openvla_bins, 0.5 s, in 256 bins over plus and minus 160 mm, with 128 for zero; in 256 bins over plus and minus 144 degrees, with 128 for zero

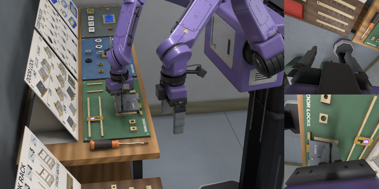R -82 47 1798, 1 86 51, -88 25 -40, 8. L 86 70 1341, 1 86 51, -27 -49 83, 94. Base. Camera 993, -1 -86 -51

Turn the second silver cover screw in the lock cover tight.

128 128 128 127 85 102 61 128 128 128 128 128 128 255 128 128 128
